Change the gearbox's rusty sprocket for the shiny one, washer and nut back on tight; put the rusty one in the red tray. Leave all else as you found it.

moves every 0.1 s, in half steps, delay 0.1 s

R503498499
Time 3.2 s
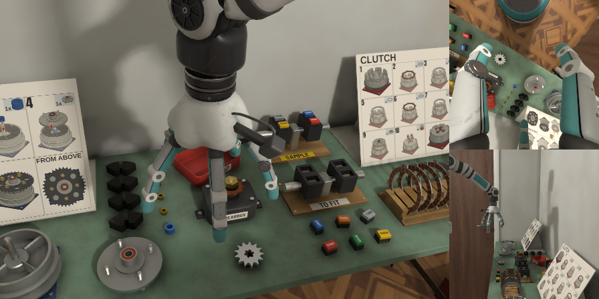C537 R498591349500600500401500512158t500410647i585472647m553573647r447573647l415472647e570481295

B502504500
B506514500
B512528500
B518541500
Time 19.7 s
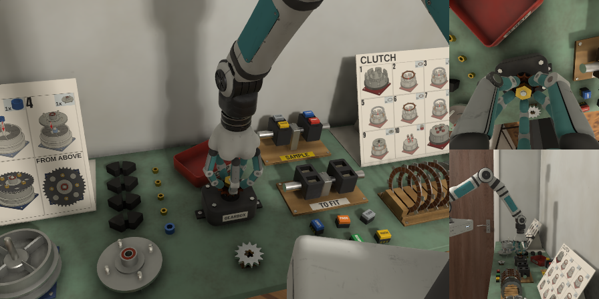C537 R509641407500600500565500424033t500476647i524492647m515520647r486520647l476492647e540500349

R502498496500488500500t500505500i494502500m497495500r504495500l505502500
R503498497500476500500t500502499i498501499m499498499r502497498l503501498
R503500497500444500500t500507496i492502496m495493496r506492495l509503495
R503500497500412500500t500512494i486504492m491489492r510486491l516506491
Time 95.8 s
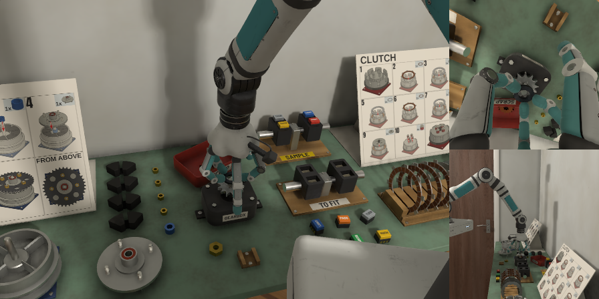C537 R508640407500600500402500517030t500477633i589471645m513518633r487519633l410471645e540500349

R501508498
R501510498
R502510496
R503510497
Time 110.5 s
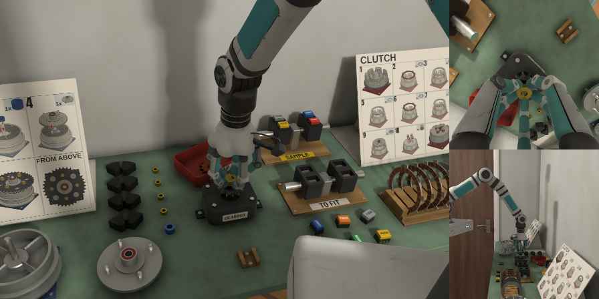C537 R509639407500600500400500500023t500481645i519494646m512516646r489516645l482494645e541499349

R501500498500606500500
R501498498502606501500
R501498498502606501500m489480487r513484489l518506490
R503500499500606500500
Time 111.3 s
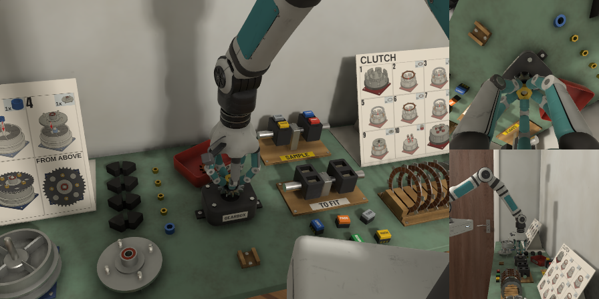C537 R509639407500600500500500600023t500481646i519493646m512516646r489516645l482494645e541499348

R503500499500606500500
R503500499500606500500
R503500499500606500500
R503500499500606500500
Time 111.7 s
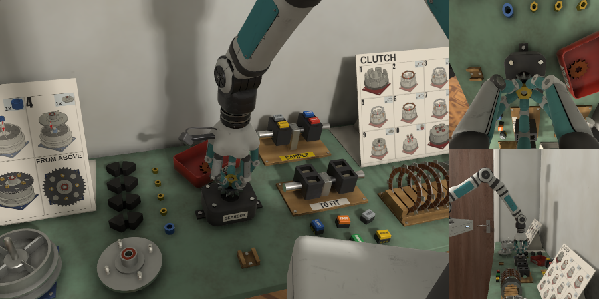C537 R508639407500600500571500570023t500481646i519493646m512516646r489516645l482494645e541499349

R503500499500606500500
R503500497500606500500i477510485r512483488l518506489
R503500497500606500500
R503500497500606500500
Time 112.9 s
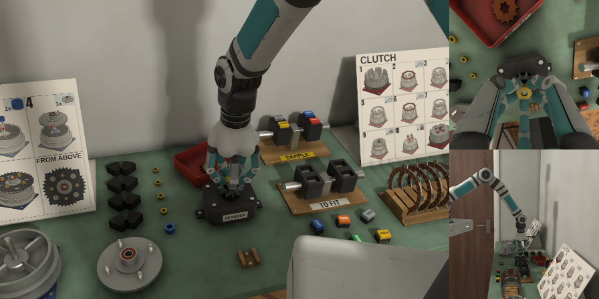C537 R509640407500600500564500423023t500481646i519494646m512516646r489516645l482494645e541499349

Rt500504498i494502497m497495497r503495497l505501497
R502500496500496500500t500499500i501500500m501500500r500501500l499500500
R502500496500494500500
R503500497500490500500t500499500m501500500r500501500
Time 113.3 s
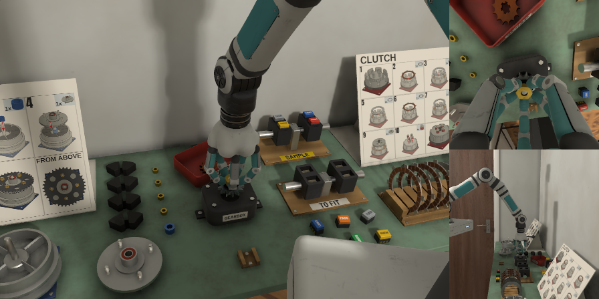C537 R509640407500600500565500424026t500479646i521493646m513517646r488517646l481493646e541499349

R503500497500478500500i500500499m501500500r500501500l499500500
R502498496500446500500t500498500i502499500m502502500r498502500l497499500
R501498498500412500500t500497500i503499500m502503500r498503500
R501498498500396500500r499502500
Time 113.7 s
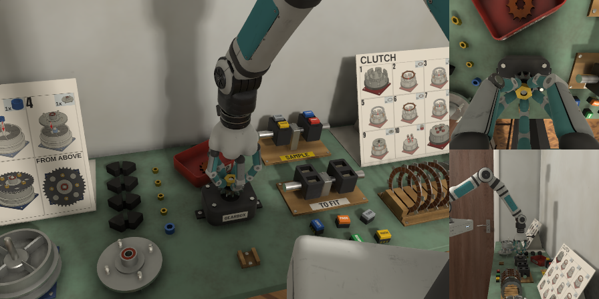C537 R509640407500600500584500446029t500478646i522493646m514518646r487518646l479493646e540499349

R501498498500394500500r499501500l498500500
R501496498500394500500t500499500r499501500
R503496499499394502500t500499500i501500500l498500500
R503498499499394502500r499501501l498499501
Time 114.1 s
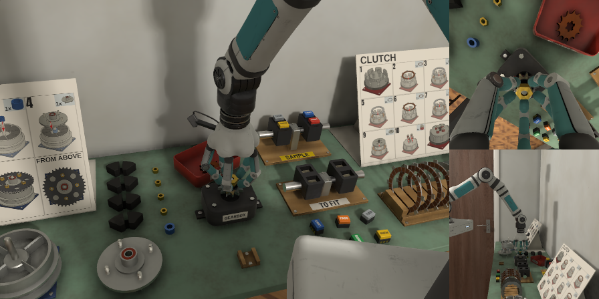C537 R509640407500600500598500521034t500475646i524492646m515520646r486520646l477492646e540499349

R503498499502394501500
R501498498502394501500t500499501
R502498496500394500500
R502498496500394500500t500499500
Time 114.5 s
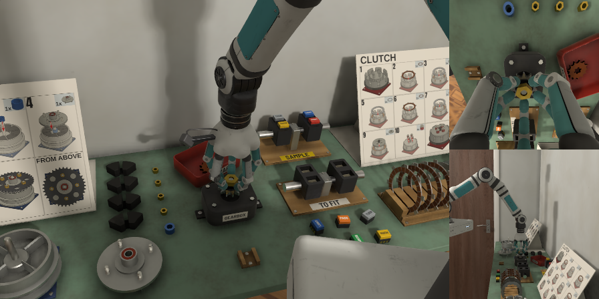C537 R509640407500600500554500584035t500474647i525492646m515520646r485521647l475492647e541499349

R501498498500394500500
R503498499500394500500
R503498499500394500500
R501496498500394500500
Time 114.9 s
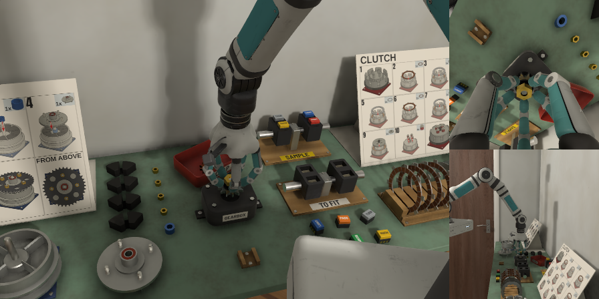C537 R509640407500600500478500598036t500474646i525492646m515520646r485521647l475492647e541499349

R501498498500394500500
R502498496502394501500
R503498497502394501500
R503496499500394500500
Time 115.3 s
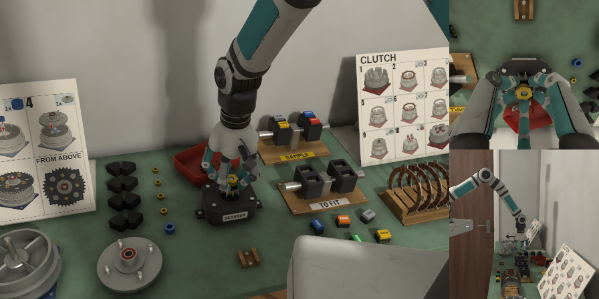C537 R509640407500600500416499554036t500473646i525492646m515520646r485521647l475492647e541499349

R501498498500394500500
R501498498500394500500
R502498496500394500500
R502498496500394500500
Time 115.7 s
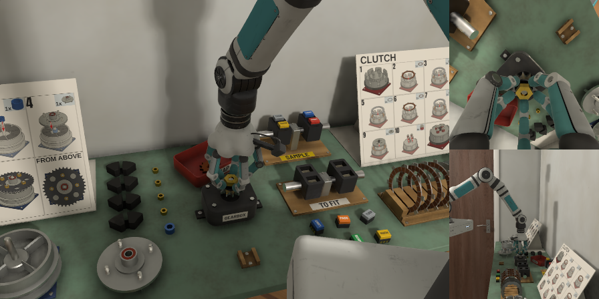C537 R509640407500600500402500478036t500473646i525492646m515520646r485521647l475492647e541499349

R501498498502394501500
R503498499502392501500
R503498499500392500500
R503498497500394500500
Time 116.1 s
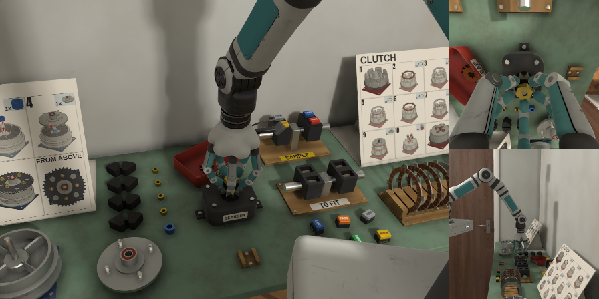C537 R509640407500600500447500415036t500473646i525492646m515520646r485521647l475492647e541499349

R501498498502394501500
R501496498502394501500
R502496496500422500500
R502498496500464500500
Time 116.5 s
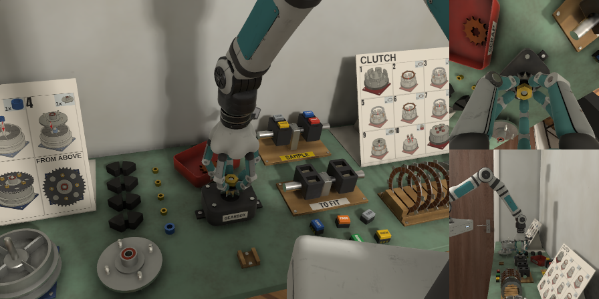C537 R509640407500600500521500402036t500473646i525492646m515520646r485521647l475492647e541499349

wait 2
Rm500501500
Rt500503500i497501500m498498500r502497500l504502500
R503498499500502500500t500507500i494502500m496495500r503496500l505502500
R503498499500504500500t500510501m495493501r503496500l505502500
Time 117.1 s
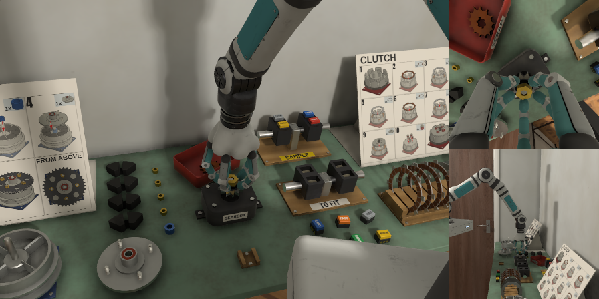C537 R509640407500600500529500404035t500474646i524492646m515521646r485521647l475492647e540499349

R503498499500506500500t500505500m497497500r503495500l505502500
R502498496500512500500t500499500i496501500m497496500r502497500l501500500
R502498496500526500500t500505497i496501498m497496497r503495497l506501497
R501498498500558500500t500510495i490503495m493490494r507490493l512503493
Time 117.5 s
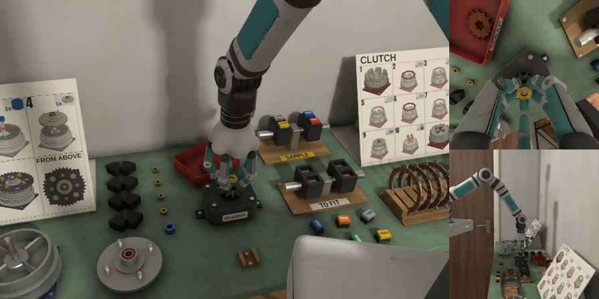C537 R509640407500600500524500403026t500479648i519494647m512516647r488518648l479493648e541499349

R503498499500588500500t500516493i484506491m489486490r510485490l519506490
R503498499500602500500t500515492i484506490m488486489r510484489l519506489
R501496498500606500500t500514493r509484490
R502496496500606500500i485505491l518505490
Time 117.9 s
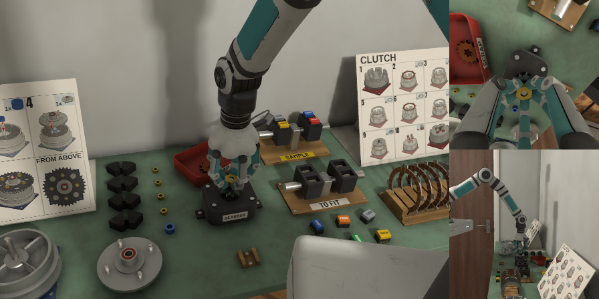C537 R509640407500600500468500405023t500481647i518494646m512515646r489517646l480494646e541500349

R501496498500606500500
R501496498500606500500r509483490
R501496498500606500500
R501496498500606500500
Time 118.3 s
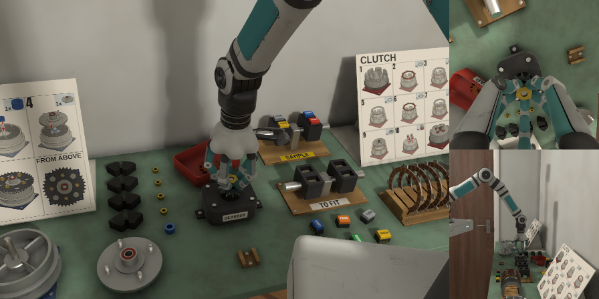C537 R509640407500600500410500456023t500481647i517494646m511515646r489517646l481493646e541500349

R501496498500606500500r508483490l517508490
R503496499500606500500
R503496499500606500500
R503496499500606500500
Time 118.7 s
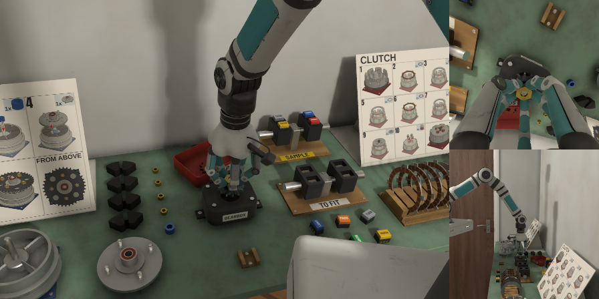C537 R509640407500600500405500532023t500481647i517494646m511515646r489517646l481493646e540500349

R503496499500606500500
R503496499500606500500
R503496499500606500500
R503496499500606500500
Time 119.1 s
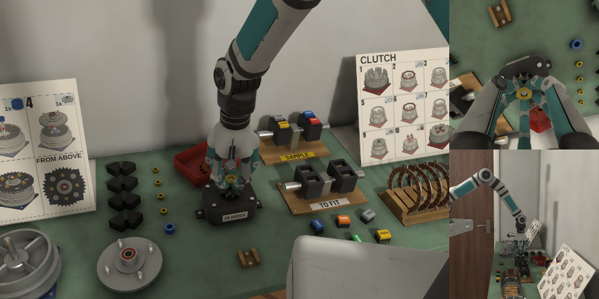C537 R509640407500600500456500590023t500481647i517494646m511515646r489517646l481493646e540500349

R503496499502606501500
R503496499502606501500r507482490l516509490
R503496499500606500500
R503496497499606502500
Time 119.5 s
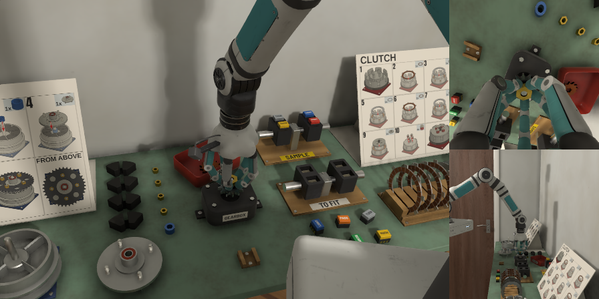C537 R508640407500600500532500595023t500481647i517494646m511515646r489517646l481493646e540500349

R503496497500606500500
R503496497500606500500
R503496497500606500500
R503496497500606500500
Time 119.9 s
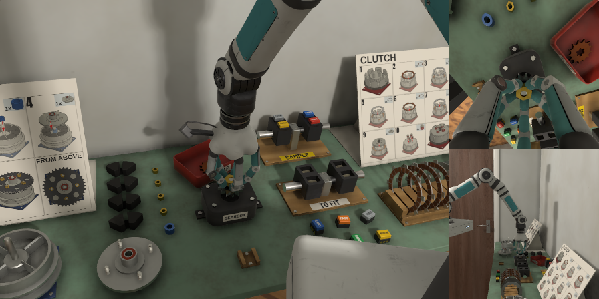C537 R508640407500600500590500544023t500481647i517494646m511515646r489517646l481493646e540500349

R503496497500606500500
R503496497500606500500
R502496496500606500500
R502496496500606500500r506481489l516510490
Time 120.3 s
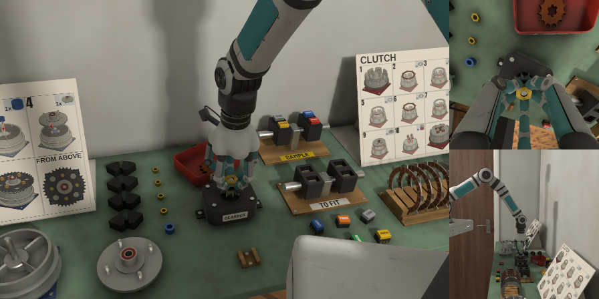C537 R509640407499600500595500468023t500481647i517494646m511515646r489517646l481493646e541500349

R502496496500578500500
R502496496501536498500
hold
R502496496500500500500
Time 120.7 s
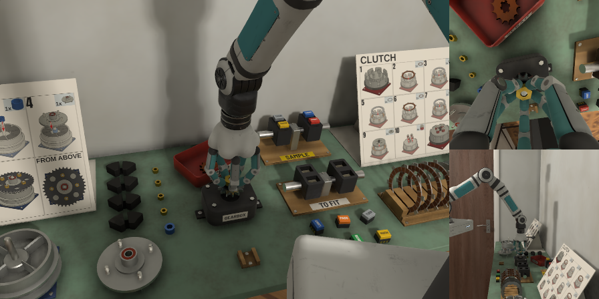C537 R509640407500600500564500423023t500481647i517494646m511515646r488517646l481493646e540500349

hold
Rt500513493i487505492m489487491r508483490l516509491
Rt500506497i493503497m495494496r503491496l507505496
Rt500499500i499500500m500499500r500499500l500501500
R502496496500498500500i501500500m500501500r499500500l499500500
R502496496500496500500m500501500r499500500
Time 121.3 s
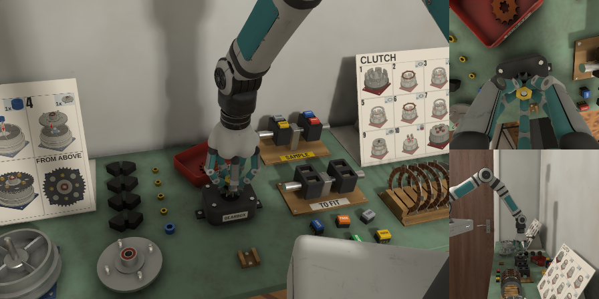C537 R509640407500600500564500423025t500480647i518494646m512516647r488518647l480492647e540500349

R501498498500492500500t500500499i501500499m500501499r499501499l499500499
R501498498500486500500t500499499i501500499m501501499
R502498496500460500500t500494499i505498499m503504499r497504499l495499499
R502496496500424500500t500494500i506498500m503504500r497504500l495499500
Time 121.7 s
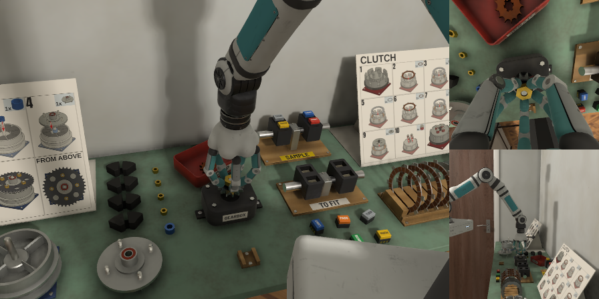C537 R509640407500600500571500430028t500478647i520494646m513517646r487519646l478492646e540500349

R503498499500400500500t500495500i505498501r498502501
R503498499502394501500t500499500i502499501l499500501
R503498499502394501500
R501496498500394500500t500501500l501501500
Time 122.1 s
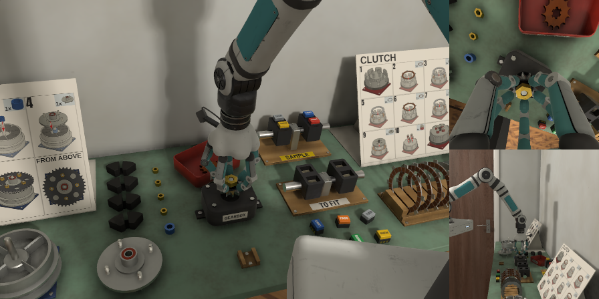C537 R509640407500600500600500494037t500473646i525492646m515521646r485522647l474491647e540500349

R501498498500394500500
R501498498500394500500
R503498497500394500500
R503498497500394500500
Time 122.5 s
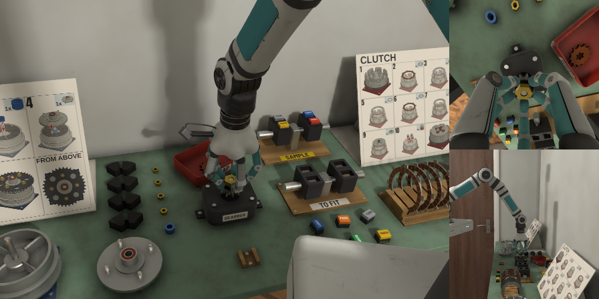C537 R509640407500600500575500566036t500474646i525492646m516521646r485521647l475492647e540500349

R501498498500394500500
R501498498500394500500
R501498498500394500500
R503498497500394500500
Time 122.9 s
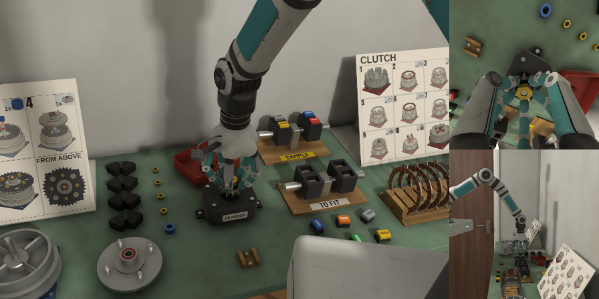C537 R509640407500600500506500600036t500474646i525492646m516521646r485521647l475492647e540500349

R503496497500394500500
R501496498500394500500
R501498498500394500500
R501498498500394500500
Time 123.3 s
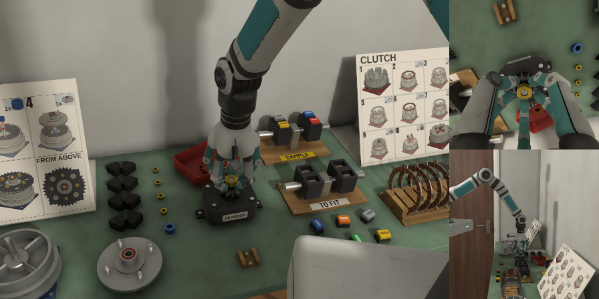C537 R509640407500600500433500575036t500474646i525492646m516521646r485521647l475492647e540500349

R503498499500394500500
R503498499500394500500
R502498496502394501500
R501498498502394501500
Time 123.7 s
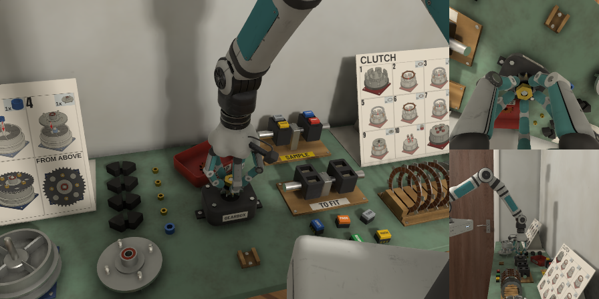C537 R509640407500600500400500505036t500474646i525492646m516521646r485521647l475492647e540500349

R501496498500394500500
R502498496500394500500
R502498496500394500500
R503498499500394500500
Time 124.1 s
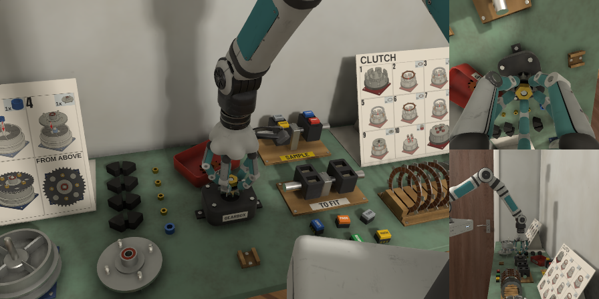C537 R509640407500600500426500433036t500474646i525492646m516521646r485521647l475492647e540500349

R503498499500392500500
R503498499502394501500
R501496498502394501500
R502496496500406500500
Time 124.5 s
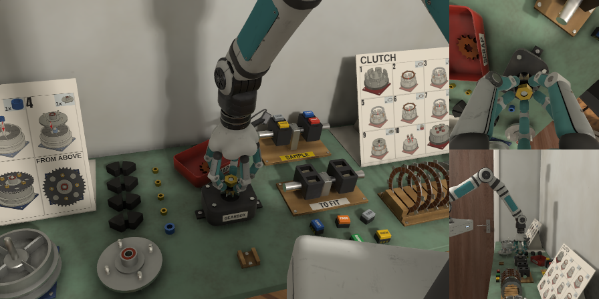C537 R509640407500600500495500400036t500474646i525492646m516521646r485521647l475492647e540500349

R502498496500446500500
hold
hold
Rr501498499
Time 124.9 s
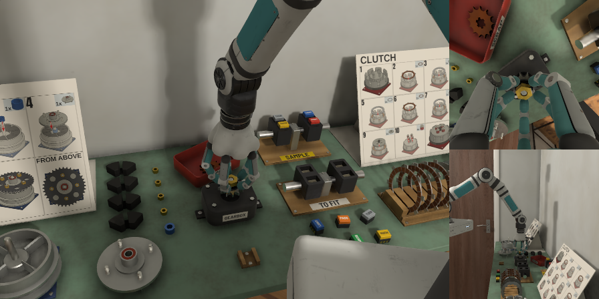C537 R509640407500600500529500404036t500474646i525492646m516521646r485521647l475492647e540500349

Rt500504500i497501500m498498500r503496499l504501500
R501498498500504500500t500507500i493502500m496495500r503495499l507502500
R501498498500506500500t500505500i491503500m494493500r503496500l505501500
R503498499500512500500t500505500i496502500m497497500r502496500l505502500
R503496499500524500500t500499500i501500500m500501500r501499500l505502500
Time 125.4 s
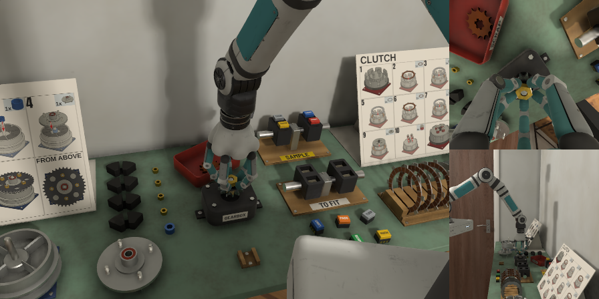C537 R509640407500600500525500403027t500479647i520493647m513518647r488517647l480493647e540500349

R501498498500558500500t500505497i493503496m496494496r504495496l507502496
R502498496500588500500t500509495i487505493m493489493r507490493l512503493
R503498497500602500500t500510495i485506492m492488493r507489493l513503492
R503498497500606500500t500511495i483507491m491487492r508488493l515503492
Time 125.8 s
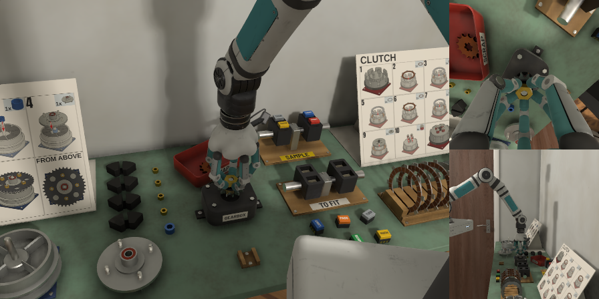C537 R509640407500600500478500403024t500480646i520493647m512517646r489516646l482495646e540500349

R502496496500606500500t500512494i482507489m491485491r510487491l516504491
R501496498500606500500
R501496498500606500500
R501496498502606501500m492485491l516503491
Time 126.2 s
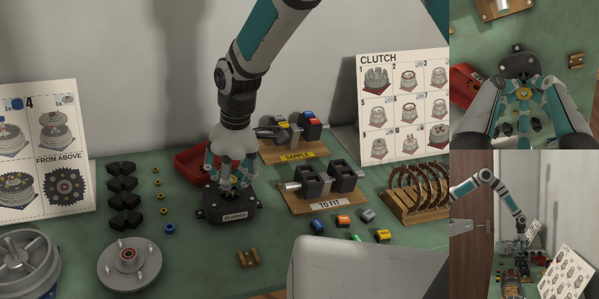C537 R509640407500600500415500447023t500481646i519493646m511517646r489515645l482495646e540500349

R501496498502606501500
R501496498500606500500
R503496499500606500500
R503496499500606500500
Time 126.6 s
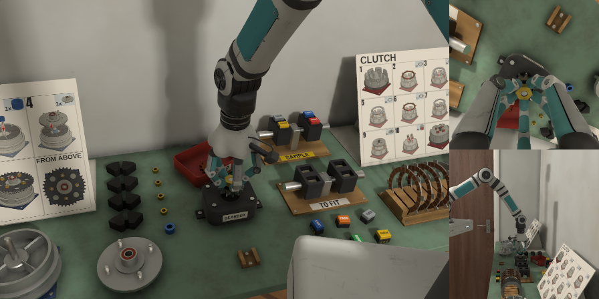C537 R509641407500600500403500522023t500480646i519493646m511516646r489515645l482494646e540500349

R501496498500606500500
R501496498500606500500
R503496499500606500500
R503496499502606501500i483508490m493485491
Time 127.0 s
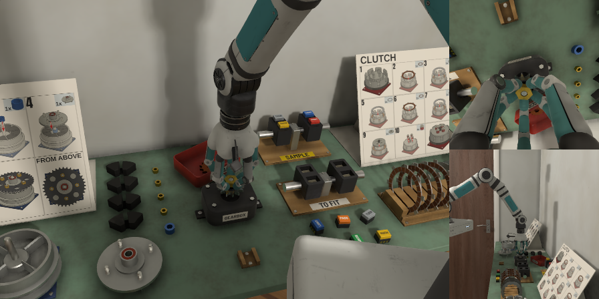C537 R509641407500600500447500585023t500480646i519493646m511516646r489515645l482494646e540500349

R501496498502606501500
R501496498500606500500
R503496499500606500500
R503496499500606500500
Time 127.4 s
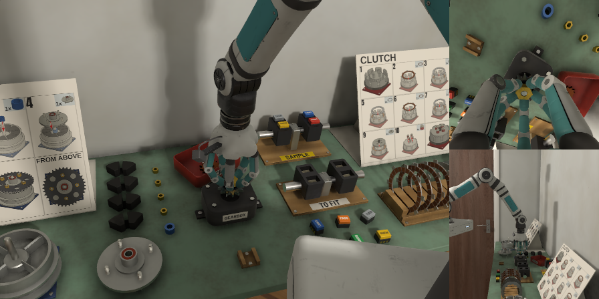C537 R509641407500600500522500597023t500480646i520493646m511516646r489515645l482494646e540500349

R501496498500606500500
R501496498500606500500r510488492l516502491
R503496499502606501500
R503496499502606501500
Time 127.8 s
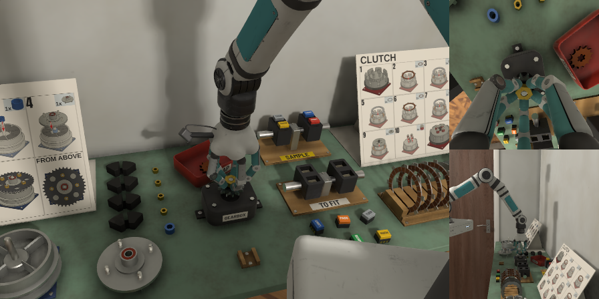C537 R509641407500600500585500553023t500480646i520493646m511516646r489515645l482494646e540500349

R501496498500606500500m494484492
R501496498500606500500
R503496499500606500500
R503496499500606500500
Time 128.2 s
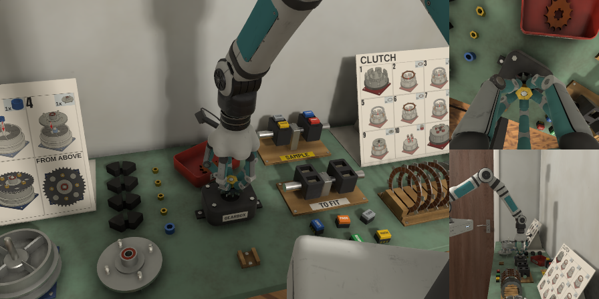C537 R509641407500600500597500478023t500480646i520493646m512516646r489515645l482494646e540500349

R503496499500606500500
R503496499500578500500
R503496499500536500500
hold
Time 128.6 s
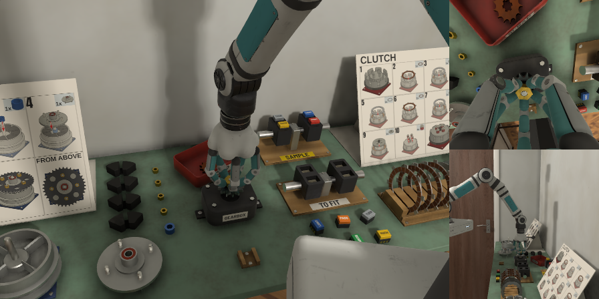C537 R509641407500600500565500424023t500480646i520493646m512516646r489515646l482494646e540500349

Ri482509489m494484491
Rt500511494i483508490m493485491r509489492l516501491
Rt500505498i492504496m497492497r505494497l508501497
Rt500499500i500499500m500500501r501500500l500501500
R503496499500498500500m501500500r500501500l499500500
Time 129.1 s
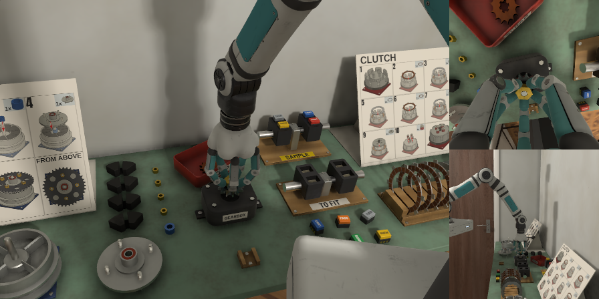C537 R509641407500600500564500423023t500480646i520493646m511516646r489515646l482494646e540500349

R503498499500496500500i501500500m501500500
R502498496500490500500t500500499m501500499r500500499l500499499
R502498496500484500500t500499499i502500499m501501499r499501499l499499499
R502498496502460501500t500496500i504499499m503503499r498503499l497499499
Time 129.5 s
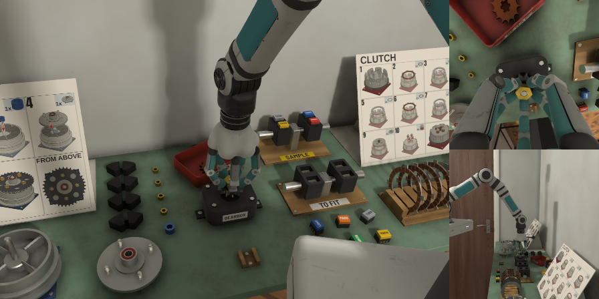C537 R509641407500600500566500425027t500479646i521492647m512518647r488517646l480494646e540500349

R503498499502424501500t500496500l497499500
R501498498500402500500t500498500i502499500r499502500
R502498496500396500500
R502498496500394500500l499500500
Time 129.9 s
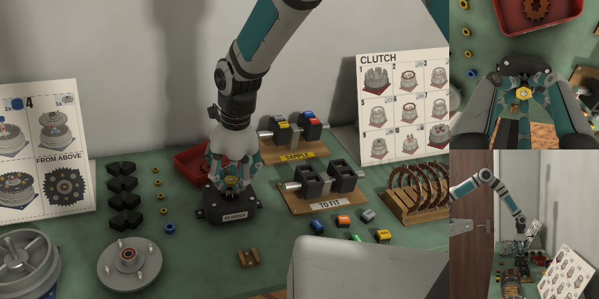C537 R509641407500600500594500465034t500475646i525492646m515521646r486520645l477493646e540500349

R503498497500394500500t500500501r499501501
R503498499500394500500t500499501m500500501l498500501
R501498498500394500500r499501501
R501498498500394500500
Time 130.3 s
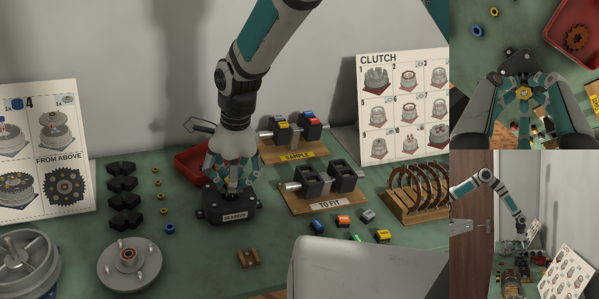C537 R509641407500600500591500542035t500475646i524491646m515521646r485520646l476493646e540500349

R502498496500394500500
R503496497500394500500i500501501
R503496499500392500500
R501498498500392500500
